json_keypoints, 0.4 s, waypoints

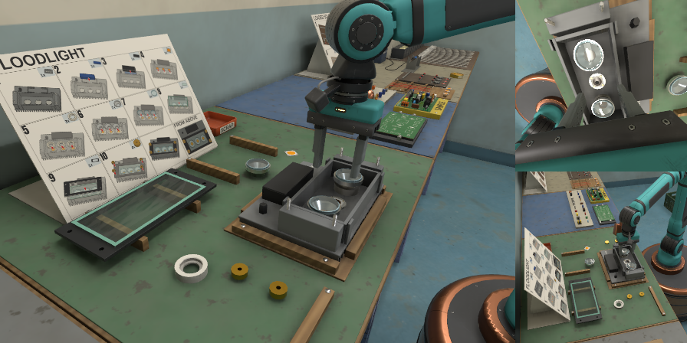R 417 430 107, 0 1 -100, 95 31 0, 58. Camera 86 911 388, 66 -59 -47, -65 -76 4
{"arm": {"points": [416.7, 428.9, 227.1, 379.4, 417.7, 107.0, 453.7, 441.5, 107.1]}}

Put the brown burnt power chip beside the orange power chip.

{"arm": {"points": [414.3, 408.5, 209.8, 377.2, 396.5, 89.8, 451.5, 420.4, 89.8]}}
